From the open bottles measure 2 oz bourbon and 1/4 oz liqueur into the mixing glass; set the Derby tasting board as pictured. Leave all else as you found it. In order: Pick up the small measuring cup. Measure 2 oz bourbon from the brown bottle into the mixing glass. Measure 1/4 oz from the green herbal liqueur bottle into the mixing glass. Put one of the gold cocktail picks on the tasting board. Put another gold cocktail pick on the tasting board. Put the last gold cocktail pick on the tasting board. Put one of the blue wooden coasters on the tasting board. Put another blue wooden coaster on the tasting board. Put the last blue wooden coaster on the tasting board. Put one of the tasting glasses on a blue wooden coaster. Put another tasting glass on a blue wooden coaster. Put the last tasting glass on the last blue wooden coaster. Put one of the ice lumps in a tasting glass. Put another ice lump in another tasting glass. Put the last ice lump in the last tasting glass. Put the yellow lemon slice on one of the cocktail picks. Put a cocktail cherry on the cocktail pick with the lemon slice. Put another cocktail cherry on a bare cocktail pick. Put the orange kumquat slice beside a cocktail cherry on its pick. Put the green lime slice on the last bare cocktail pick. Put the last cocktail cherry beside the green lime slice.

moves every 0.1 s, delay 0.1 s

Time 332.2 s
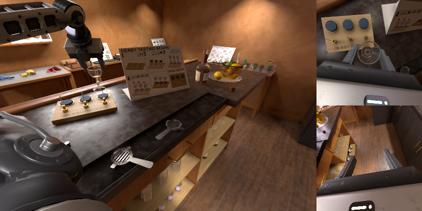C530 R635535269554553565577500436076e612522163 L436541393494587549599500513056e408507303 E548530

L449500517501486501500
L449500517500486501500
L449500517500487501500
L449500517500487500500
L450499517500487500500
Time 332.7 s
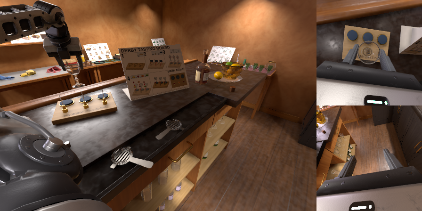C530 R635535269554553565577500436076e612522163 L408541402482587546593500537056e409508306 E548530

L451501516500487501500
L454510516501488501500
L459521514501489500500
L473536509500493500500
L487545504500497501500
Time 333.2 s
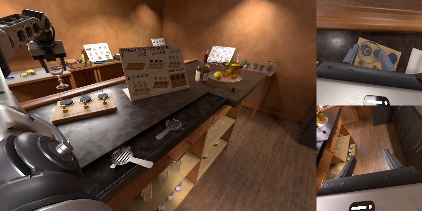C530 R635535269554553565577500436076e612522163 L384547410472587541583500556056e416514318 E548530

L498542502
L501533500
L501518500
L501506500
hold
